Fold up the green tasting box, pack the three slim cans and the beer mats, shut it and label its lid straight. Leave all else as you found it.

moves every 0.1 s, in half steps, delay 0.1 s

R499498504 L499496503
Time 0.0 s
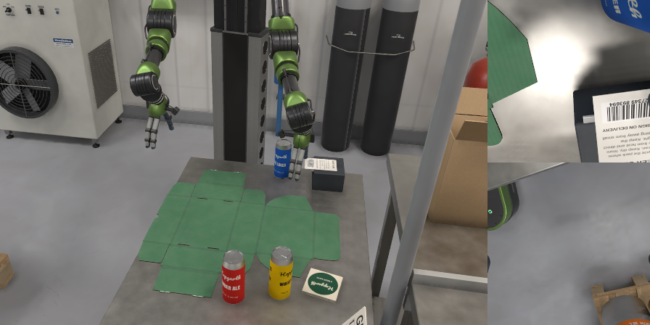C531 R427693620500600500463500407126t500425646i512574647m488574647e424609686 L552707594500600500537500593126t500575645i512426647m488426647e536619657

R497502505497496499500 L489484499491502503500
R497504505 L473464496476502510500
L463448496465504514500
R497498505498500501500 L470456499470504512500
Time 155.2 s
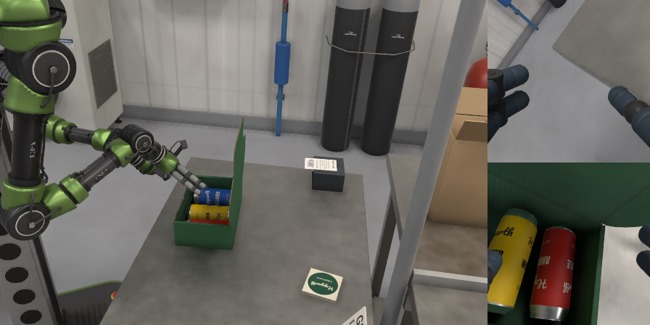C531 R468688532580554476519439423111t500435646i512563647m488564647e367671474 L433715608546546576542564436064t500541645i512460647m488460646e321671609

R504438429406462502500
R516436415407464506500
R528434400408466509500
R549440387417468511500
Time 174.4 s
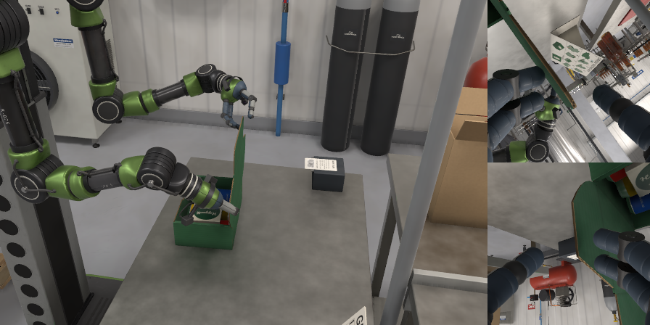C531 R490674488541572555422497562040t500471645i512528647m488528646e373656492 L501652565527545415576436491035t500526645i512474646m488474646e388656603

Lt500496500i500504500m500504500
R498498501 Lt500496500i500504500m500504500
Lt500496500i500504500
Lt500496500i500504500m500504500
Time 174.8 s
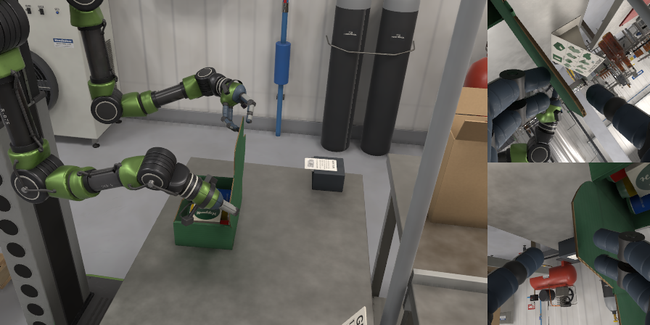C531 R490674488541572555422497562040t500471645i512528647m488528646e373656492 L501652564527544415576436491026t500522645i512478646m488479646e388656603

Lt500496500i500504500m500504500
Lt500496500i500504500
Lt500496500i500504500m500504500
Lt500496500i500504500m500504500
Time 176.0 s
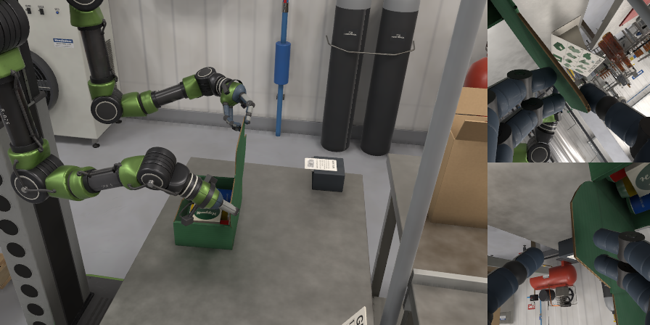C531 R490674488541572555422497562040t500471645i512528647m488528646e373656492 L501652564527544415576436491013t500517645i512482647m488491647e388656603

Lt500495499i500504499m500503499
Lt500487495i500511497m500508496
Lt500480491i500517494m500513493
L494500500499500496500t500481491i500518493m500513493
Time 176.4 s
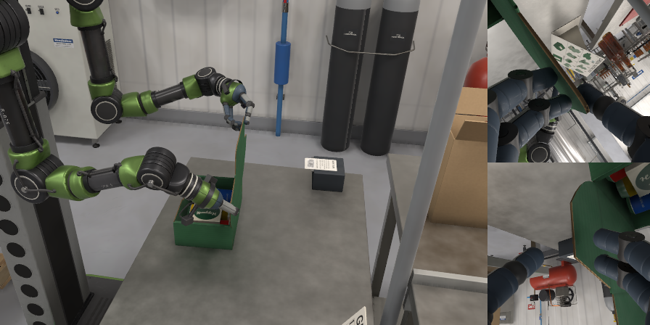C531 R490674488541572555422497562040t500471645i512528647m488528646e373656492 L501652564527545415577436491004t500512644i512483647m488498645e388656603

L473508503496502476500i500519492
L453518505493502454500
L443534506493500435500i500518493m500511494
L448552507492498425500i500516494m500510495
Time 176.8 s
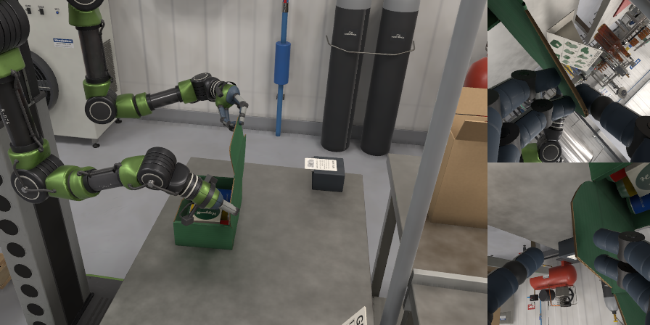C531 R490674488541572555422497562040t500471645i512528647m488528646e373656492 L496653565533537413565424492002t500512644i512486646m488499644e383656602

L464566506491498421500
L480574504491498421500t500481491i500509496m500507497
L499576503489498422500i500505498m500508496
L511576501489498423500i500502499m500510495
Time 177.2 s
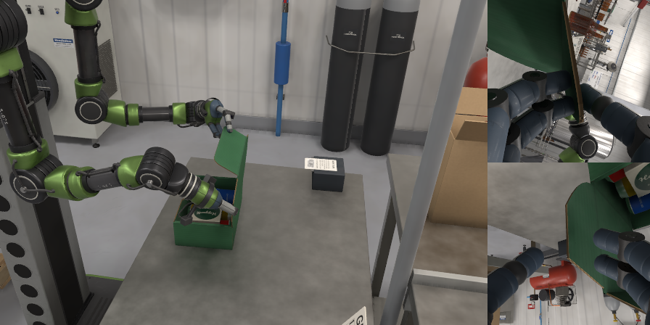C531 R490674488542572555422497562040t500471645i512528647m488528646e373656492 L490663565545514412523403497000t500512644i512494643m488499644e376656601

L521574499492498431500
L525564498494498443500i500500501m500514493
L519544500496500463500t500483492i500505498m500513494
L507522502t500487494i500504498m500511495
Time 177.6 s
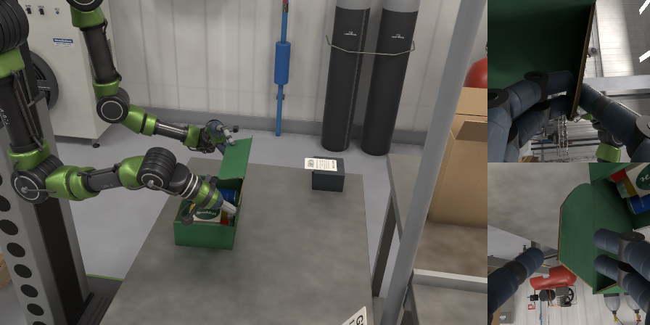C531 R490674488541572555422497562040t500471645i512528647m488528646e373656492 L494674565547489412481402502000t500512644i512496643m488496645e396655604

L492502503t500495498i500501499m500504498
L482492504501500504500t500501500i500497501m500500499
L478488503t500502500i500496501m500498500
L478486503500500506500t500502500i500495501m500497500
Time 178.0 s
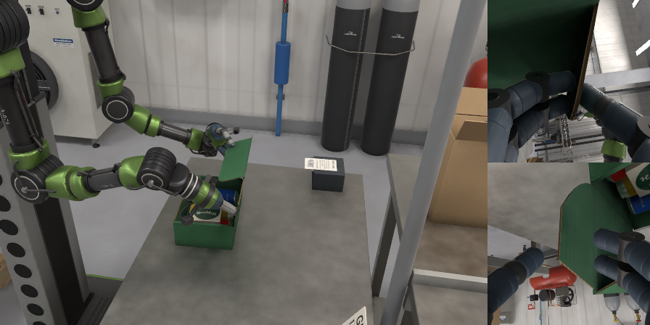C531 R490674488541572555422497562040t500471645i512528647m488528646e373656492 L492674565547488412480402502002t500515645i512495643m488496645e395656604

L480486503t500503499i500494500m500495500
L478484505499500504500t500512500i500484502m500482501
L476480516501500508500t500517500i500482503m500480501
L472476530501500510500t500516500i500484503m500483501
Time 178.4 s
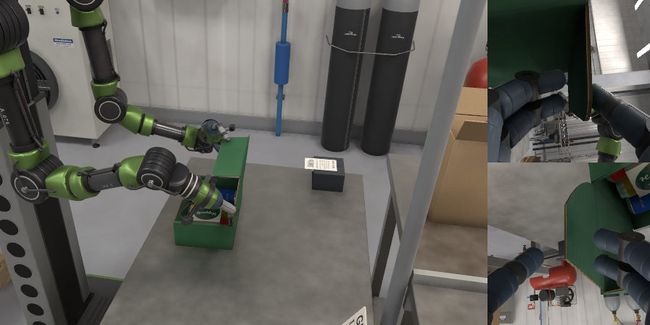C531 R490674488541572555422497562040t500471645i512528647m488528646e373656492 L489672566547490412482402502021t500524645i512486644m488486646e390656603

L468470549504498511500t500512500m500490501
L468466561507494508500t500506499i500495501
L473468559515486495500t500501500m500498500
L484474552524478477500t500495500
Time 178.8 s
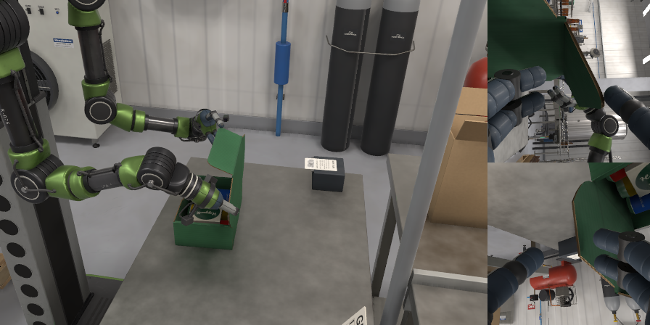C531 R490674488541572555422497562040t500471645i512528647m488528646e373656492 L484667575549496413488401499048t500538645i512473646m488473647e382656602

L494484538535470454500t500492501
L503492528542466437500t500493500
L511498520547468425500t500495500
L513502515551472418500
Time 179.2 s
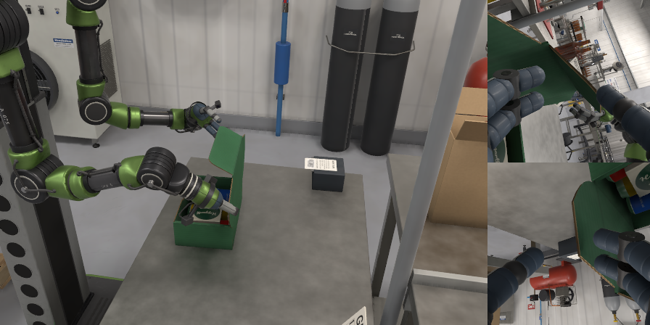C531 R490674488541572555422497562040t500471645i512528647m488528646e373656492 L484664582565497424460414469041t500530645i512473647m488472646e378656600

L514502510552478415500
L513500506551482413500
L512498504553488413500
L511496503556492414500
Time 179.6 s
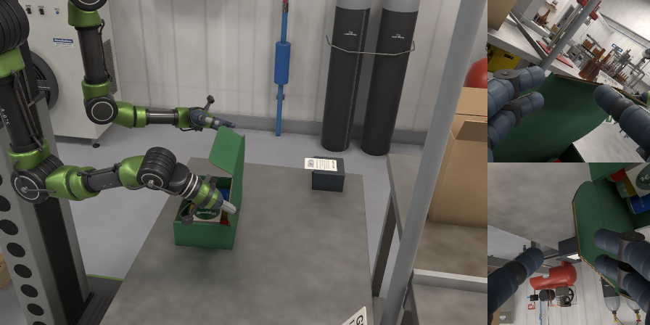C531 R490674488541572555422497562040t500471645i512528647m488528646e373656492 L487665583570486430433452444039t500529645i512473647m488472646e382656601

L509492503559494417500
L508492504561494418500
L508492506565496422500
L508494506568496425500
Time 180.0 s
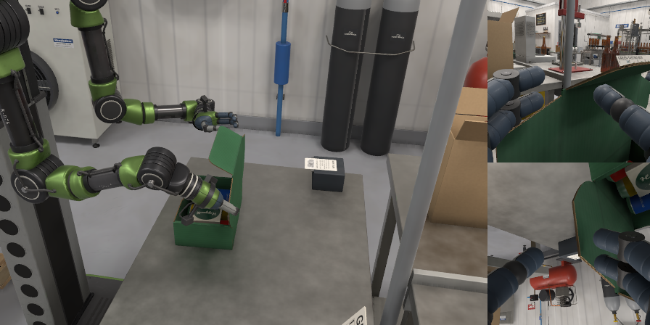C531 R490674488541572555422497562040t500471645i512528647m488528646e373656492 L489664584563478426426512434039t500529645i512473647m488472646e388656604

L509498508570498426500
L508500510573500427500
L506502513573502429500
L504502513574506431500
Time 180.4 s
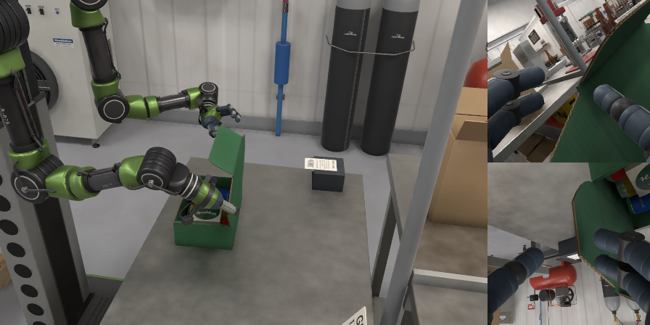C531 R490674488541572555422497562040t500471645i512528647m488528646e373656492 L490664585554486417449574455039t500529645i512473647m488472646e390656605

L505504515575510433500
L504504518577514432500
L504504520575518433500
L504504520573522434500
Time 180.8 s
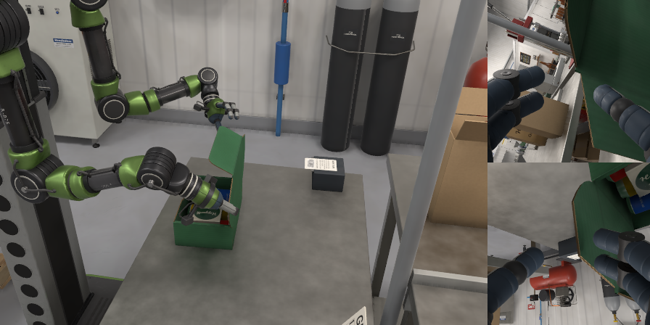C531 R490674488541572555422497562040t500471645i512528647m488528646e373656492 L491665588545506411485599499039t500529645i512473647m488472646e390656605

L507504521571528434500
L509504520569534435500
L511506520566542434500
L515510518565546434500
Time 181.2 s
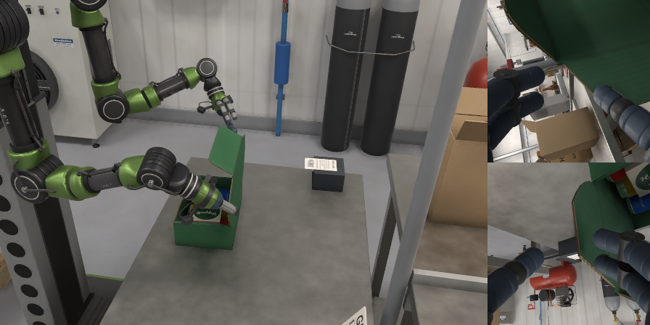C531 R490674488541572555422497562040t500471645i512528647m488528646e373656492 L493667592534528410528588538039t500529645i512473647m488472646e391656605

L518514515563548437500
L522516514561548437500
L524518509563548437500
L527520506565544436500
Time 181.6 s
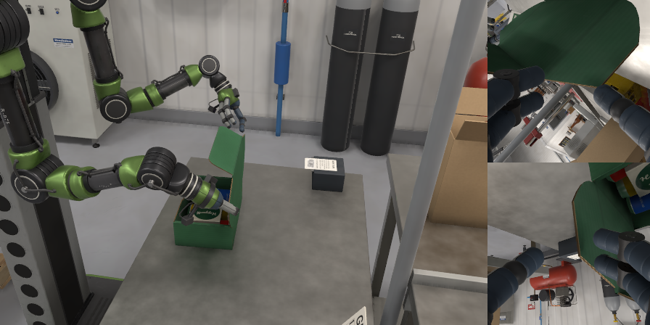C531 R490674488541572555422497562040t500471645i512528647m488528646e373656492 L496670595524548416566556551039t500529645i512473647m488472646e392656605

L525520500566538438500
L522516497561532444500
L513508494542520461500
hold
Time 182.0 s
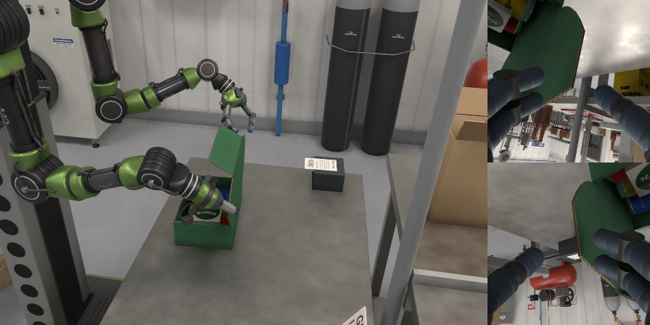C531 R490674488541572555422497562040t500471645i512528647m488528646e373656492 L501674595528570435590505544039t500529645i512473647m488472646e389656604

L499500498506502494500
L498500501
hold
R499500503 L497500499
R500506513501500497500 L499506490
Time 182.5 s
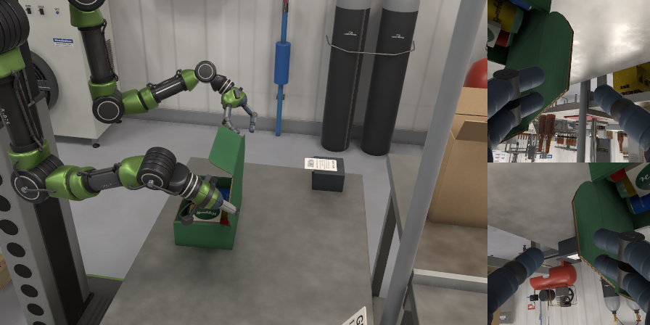C531 R490674488541572555422497562040t500471645i512528647m488528646e373656492 L502674595529572437590501543039t500529645i512473647m488472646e388656603

R503516527 L498514482499500498500
R504522537 L498522475
R505524540499502496500 L498524475
R505522540 L499524473
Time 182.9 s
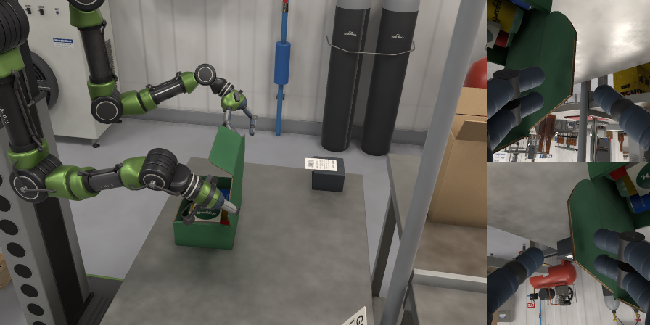C531 R491677493542572556422498562040t500471645i512528647m488528646e371656493 L502677592530571436590501543039t500529645i512473647m488472646e386656603

R504522539t500503501i500495500m500497501 L500522475t500496500i500504500m500504500
R503514527t500504501m500496501 L498514482i500505500m500505500
Rt500505500i500495500m500495500 Lt500496500i500505500
Rt500506500i500495500m500494500 Lt500496500i500505500m500505500
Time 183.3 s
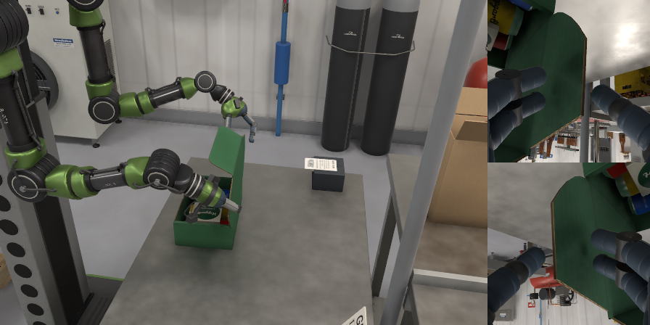C531 R492680498544571555422499563036t500473646i512525647m488526647e370656493 L502680588530571436590501543034t500526645i512475647m488475646e385656603

Rt500506500i500495500m500494500 Lt500496500i500505500m500505500
R498498501t500505500i500495500m500495500 Lt500496500i500505500
Rt500506500i500494500m500494500 Lt500496500i500505500m500505500
Rt500506500i500495500m500494500 Lt500496500i500505500m500505500
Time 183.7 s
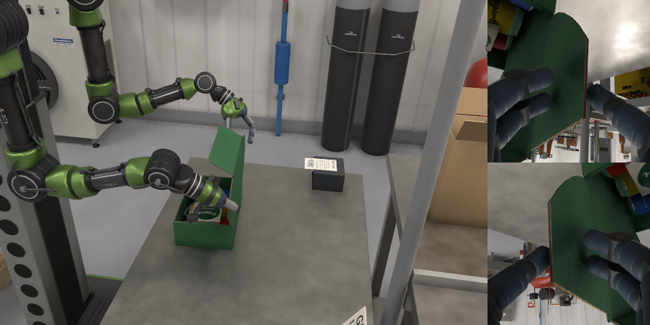C531 R492680499544571555422499563022t500480646i512519647m488519647e370656493 L502680588530571436590501543023t500521645i512481647m488481646e385656603

Rt500505500i500494500m500494500 Lt500496500i500505500
Rt500506500i500494500m500494500 Lt500496500i500505500m500505500
Rt500506500i500494500m500494500 Lt500496500i500505500m500505500
Rt500506500i500494500m500499500 Lt500496500i500505500m500505500
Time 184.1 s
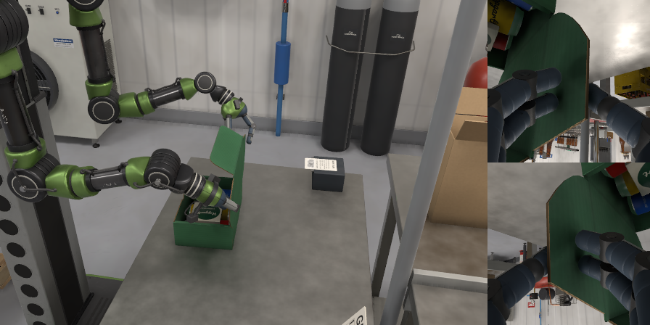C531 R492680499544571555422499563009t500486646i512512647m488514647e370656493 L502680588530571436590501543013t500517645i512487647m488486647e385656603

Rt500500499i500494499 Lt500496500i500505500m500505500
Rt500502499i500497500m500497499 Lt500498500i500505500m500501500
Rt500509496i500495497m500490496 Lt500501500i500505500
Rt500518492i500490495m500484494 Lt500496498i500503498m500505498
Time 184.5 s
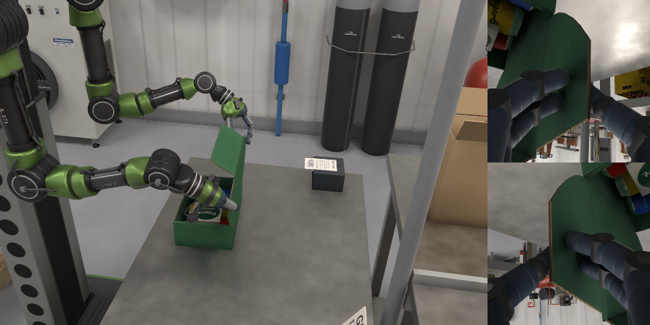C531 R492680499544571555422499563005t500488646i512507647m488513648e370656493 L502680588530571436590501543007t500514646i512492647m488488647e385656603

Rt500522488i500486492m500480491 L497500499t500488495i500507496m500511496
Rt500520490i500488494 Lt500480491i500512493m500516493
R494498500500504500500t500519490 L493500498500496500500t500481491i500511494m500517492
R473498509499526504500 L477498495501474504500i500511495m500517492
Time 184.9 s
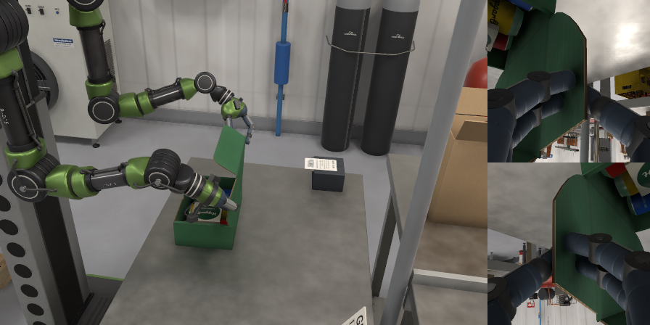C531 R492680499543571555422499563000t500492645i512505645m488512647e370656493 L502680588530571436590501543001t500511644i512497644m488490647e385656603

R453498522500552506500 L456498487503448508500m500517492
R441498537498570507500 L439496476503430508500
R442496547497574505500 L433496463504424505500
R453496556498566501500 L440496453502434499500
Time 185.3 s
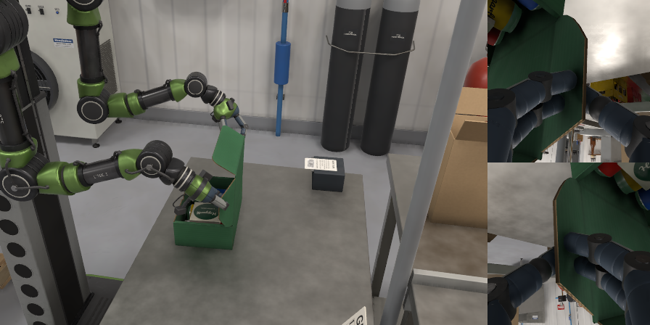C531 R486680502553573543439497580000t500492644i512505645m488510646e361656494 L496680586541573446577503563000t500510644i512498644m488491646e375655602

R463498561498554494500t500518491i500487493m500486493 L451498447502448493500i500511494m500514494
R472502566498542488500 L458502442500460487500
R472508568498532482500i500484492m500489495 L460508442497468480500i500514493m500510495
R467516559499524471500 L456516451494476468500
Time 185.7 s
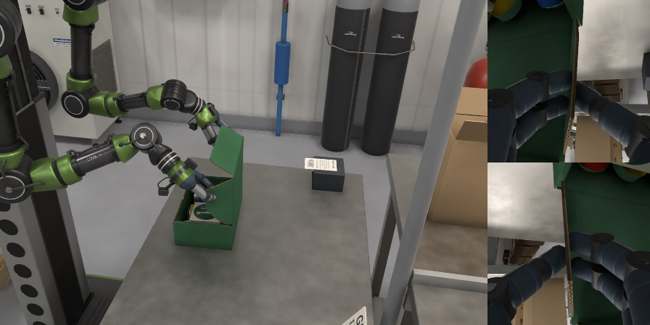C531 R479680511566573520471499596000t500492644i512507646m488506645e357656491 L487680579558573465551501586000t500510643i512495645m488495645e364654609

R459528547497514459500i500481490m500493497 L453528465492484458500i500517491m500507497
R451540529494506449500i500479489m500494497 L448538484493492448500
R446548516494500443500 L448548496493498441500t500485493i500520489m500505498
R446556509493498441500t500518491i500477488m500495498 L451556504492502437500
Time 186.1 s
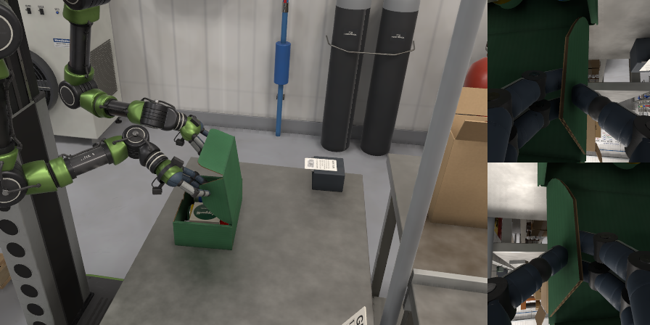C531 R474684518582556510485506599000t500492644i512510647m488504645e352655485 L479684573577557472538494592000t500510643i512492646m488497644e358650621

R451562506493496441500 L456560506492504439500
R463558504493496448500 L466556505495506447500
R473550503494496456500 L476548504496504455500
R480544503494498464500i500477487 L484540503496504463500
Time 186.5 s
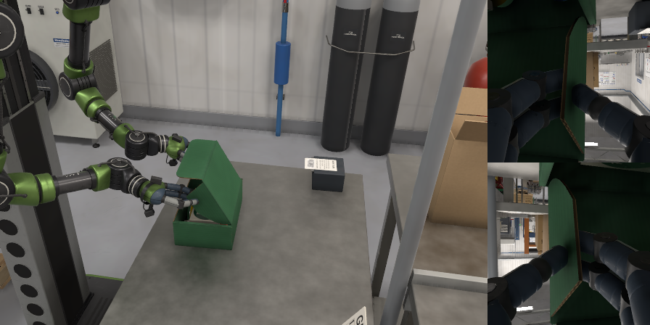C531 R465693519597525508488515598000t500492644i512510647m488504645e348653478 L472693574592525470535485593000t500510643i512493646m488497645e357648629

R484538501494498468500 L488536502497502467500i500521489m500504498
R488528502495498478500 L491524499499502477500
hold
hold
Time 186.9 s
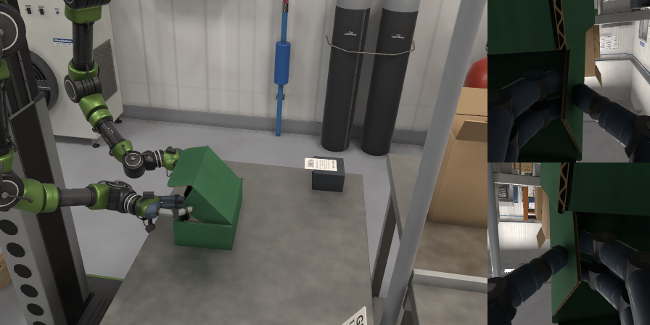C531 R462699519600505508491519598000t500492644i512509647m488504645e352654481 L469699575595506468532480593000t500510643i512493646m488497645e362650627

Rt500517491i500476486m500496498
Li500521488
Lt500489495i500517491m500503498
L502498499t500496499i500506498m500501500
Lt500501500i500499500m500499500
L501498502t500502500i500498500m500498500
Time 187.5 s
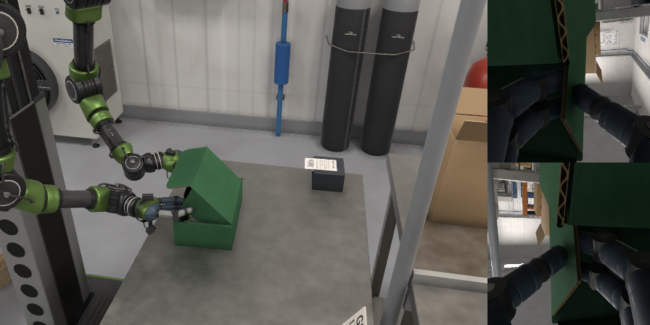C531 R462699519600503509491519598000t500492644i512509647m488504645e353654481 L469699575595504468532480593000t500510644i512493646m488496645e362650627

L501498502t500503500i500497500m500496500
L499498504500502500500t500504500i500496500m500495500
Rt500517492i500476486m500497499 L494500506t500509501i500491500m500489501
L464500518t500510501m500489501
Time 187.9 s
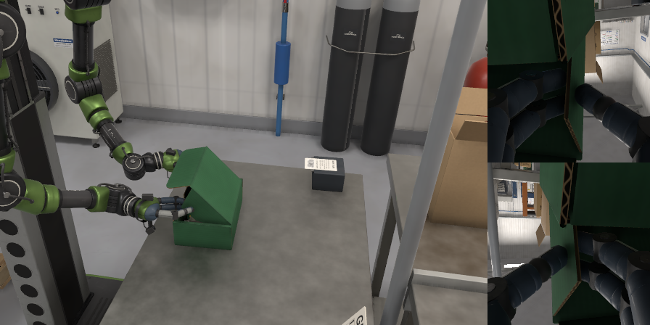C531 R462699519600503509491519598000t500492644i512509646m488504645e353654481 L469699575595504468532480592006t500514644i512490646m488493645e361650627

L434498535t500506501i500494500m500491501
L423492561t500500501m500495501
L437484582i500498501
Ri500475485m500497499 L468472582499500504500
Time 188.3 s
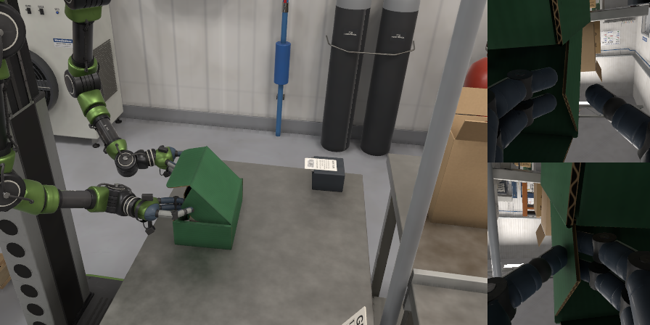C531 R462699519600503509491519598000t500492644i512509646m488505645e353654481 L459699582594505467533480592022t500521645i512482646m488482646e355644637

L493462568499498509500
L522448541498496520500m500499500
L552430510498494532500
L568420488496496539500
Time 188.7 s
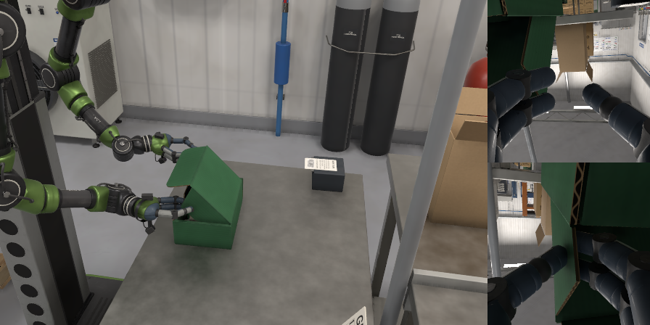C531 R462699519600503509491520598000t500492644i512508646m488505645e353654481 L458692594594512469533483593022t500520646i512481647m488482646e337639627

L565426478497498535500
L552440480497498530500
L547448482498498526500
Rt500509496i500487493m500499499 L548448473499498528500
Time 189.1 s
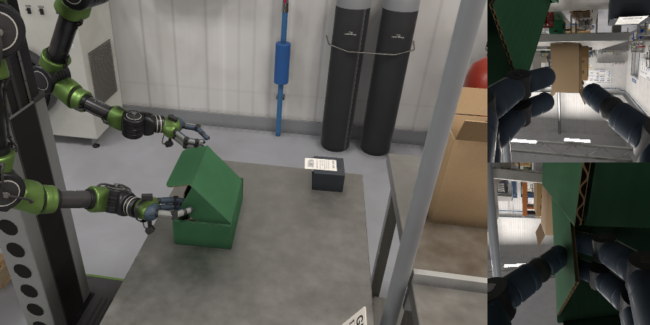C531 R462699519600503509491520598000t500492644i512508646m488505645e353654481 L469680590590531470533492594022t500520646i512481647m488481646e338641623

Rt500501500i500499500m500500501 L553446457497500530500
Rt500499500i500501500m500502500 L544454430499504528500
Rt500497500i500502500m500503500 L525474403498508520500
Rt500497500i500503500m500504500 L503498394499510511500
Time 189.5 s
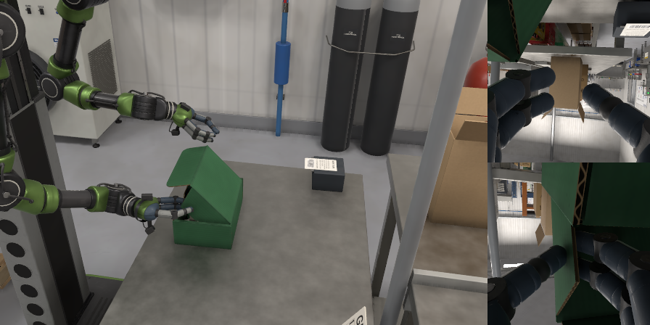C531 R462699519600503509491520598001t500490645i512510647m488506646e353654481 L478671582584545470535499594022t500520646i512481647m488481646e350647622

Rt500492500i500508500m500510501 L489514403499512504500
R493500498t500490500i500508500m500510501 L480522427500512500500
R480498498t500490500m500509500 L477528455500510500500
R453498497t500495500m500505500 L479524475500510500500i500498500
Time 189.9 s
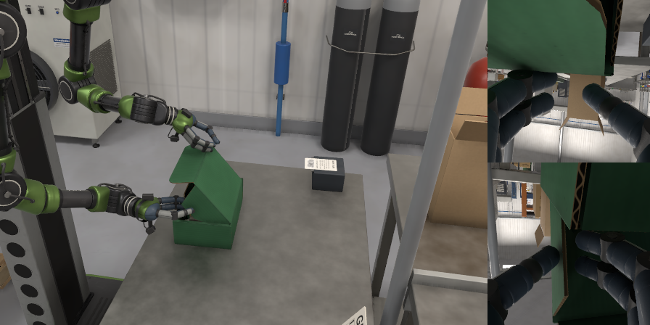C531 R462699519600504509491520597018t500481645i512517646m488515646e352654480 L476673566581547464541500591021t500520646i512482647m488481646e359649626

R423496496t500500501m500503500 L484518491500508500500
R395496495t500502500 L488512496500508500500i500497500
R382496499 L489510497500508500500
R385488509504500505500 L491510497500508500500i500496501
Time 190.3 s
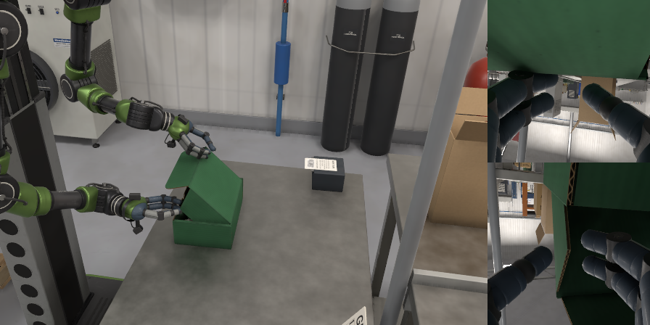C531 R451699519600504509491520598023t500478646i512519646m488519646e351653473 L474676564579547460545500589021t500520646i512483646m488481646e358648627

R402474522513502513500t500501500 L491510497500508500500
R436452536526506527500 Li500496501
R475428551542508545500
R510414562553506552500
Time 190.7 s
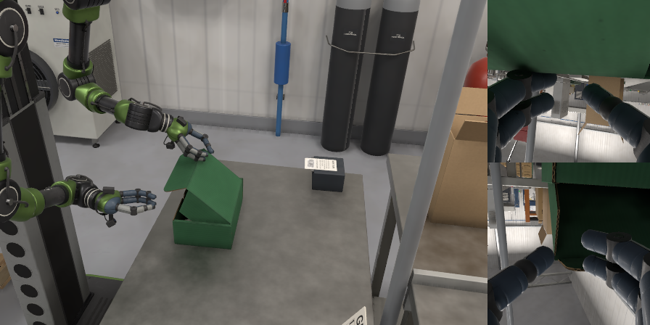C531 R432694523599514507491510599022t500480645i512519646m488519646e359650460 L472678563577547457549500587021t500520646i512482646m488481646e356648628

R537414561554500549500
R553436552546492535500
R560466535532486519500 Li500497501
R551500521519484506500
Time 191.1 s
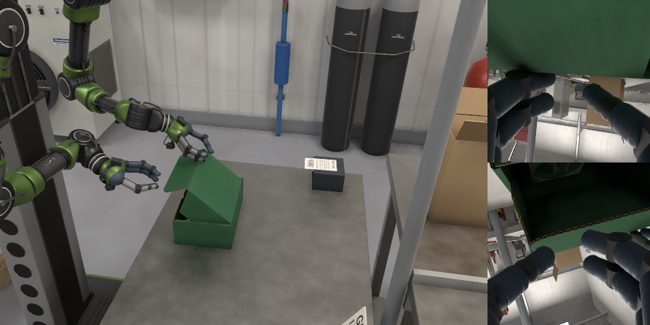C531 R439681533591537516493477597022t500480645i512519646m488519646e352650463 L472678563577547457549500587022t500520646i512481646m488481646e356648628

R535526511509484501500 Li500497501
R519532506502488499500
R507522502
hold
